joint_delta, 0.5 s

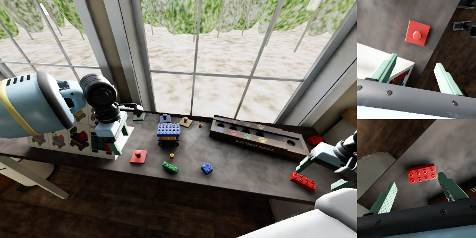R joints 125 111 -103 128 -96 86 -110, 274 -508 862, -1 0 -100, 80 60 -1, 82. L joints 125 25 -97 91 95 -86 -40, 538 104 915, 0 1 -100, -97 26 0, 75. Torso joints 383. Base. Camera 204 -21 1292, 72 -18 -67, -25 -97 0

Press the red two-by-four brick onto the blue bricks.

R484475475489481463517500 B500500500
